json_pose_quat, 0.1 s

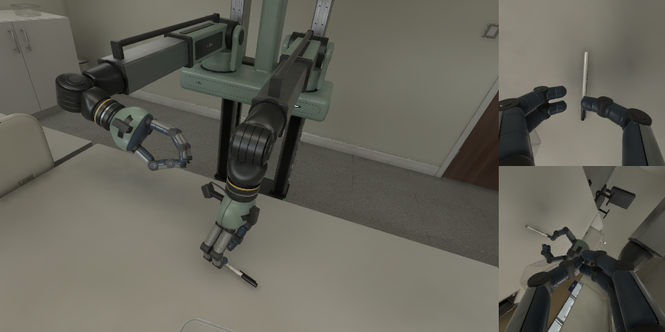R 706 37 197, -3 94 -35, -55 28 79, 0, tips 0 -8 145, 12 8 147, -12 2 145. L 764 174 46, 13 -4 -99, -95 29 -13, 19, tips 0 8 127, 12 -28 134, -12 -28 134. Camera 1103 271 502, -81 -19 -56, -31 94 13
{"right": {"position": [0.706, 0.037, 0.197], "rotation": [0.153, -0.243, 0.784, 0.550], "gripper": 0.000, "thumb": [0.000, -0.008, 0.145], "index": [0.012, 0.008, 0.147], "middle": [-0.012, 0.002, 0.145]}, "left": {"position": [0.764, 0.174, 0.046], "rotation": [0.040, -0.593, 0.802, -0.052], "gripper": 0.019, "thumb": [0.000, 0.008, 0.127], "index": [0.012, -0.028, 0.134], "middle": [-0.012, -0.028, 0.134]}}

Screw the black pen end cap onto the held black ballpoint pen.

{"right": {"thumb": [0.000, -0.004, 0.144], "index": [0.012, 0.001, 0.144]}, "left": {"position": [0.758, 0.156, 0.041], "rotation": [0.031, -0.594, 0.803, -0.030], "gripper": 0.026, "thumb": [0.000, 0.019, 0.129], "index": [0.012, -0.022, 0.131], "middle": [-0.012, -0.022, 0.131]}}
